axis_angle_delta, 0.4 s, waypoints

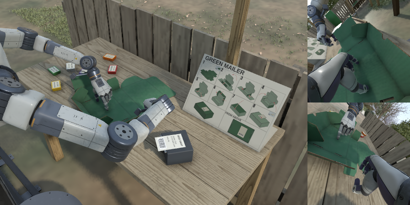R 600 -161 53, 4 17 -98, 29 94 18, 18, tips 17 24 107, 17 71 108, 6 43 74, -10 40 66, -21 39 60. L 491 95 17, 1 -1 -100, -5 100 -1, 53, tips 16 1 124, 16 -90 126, 6 -44 72, -10 -41 64, -21 -39 59. Base. Camera 28 -958 956, 46 61 -64, 80 -61 -1

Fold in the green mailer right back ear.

right position: 0.7 2.4 -5.6; rotation: -0.96 0.29 -0.01 3.2; gripper: 1.9; thumb: 0.0 0.1 -0.1; index: 0.0 -0.1 0.0; middle: 0.0 0.0 0.0; ring: 0.0 0.0 0.0; little: 0.0 0.0 0.0
left position: -0.2 0.5 -2.5; rotation: 0.84 0.53 0.02 1.0; gripper: 5.2; thumb: -0.1 -0.2 0.0; index: -0.1 -0.3 0.0; middle: 0.0 0.0 0.0; ring: 0.0 0.0 0.0; little: 0.0 0.0 0.0
